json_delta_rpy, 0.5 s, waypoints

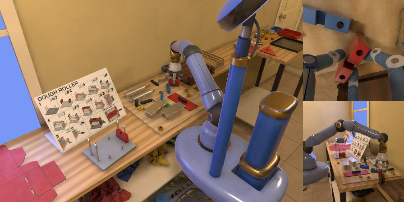R 604 -271 45, 1 0 -100, 67 -74 1, 30, tips 0 -24 146, 19 11 146, -20 11 146. Base. Camera -396 796 909, 62 -53 -58, -66 -75 -1

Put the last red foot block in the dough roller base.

{"arm": {"grip": 0.00, "thumb": {"thumb_x": 0.0, "thumb_y": 16.4, "thumb_z": -6.9}, "index": {"index_x": -19.9, "index_y": -12.2, "index_z": -10.3}, "middle": {"middle_x": 19.4, "middle_y": -11.2, "middle_z": -10.3}}, "base": {"forward": 0.1, "left": 0.1, "turn_left": 0.0}}
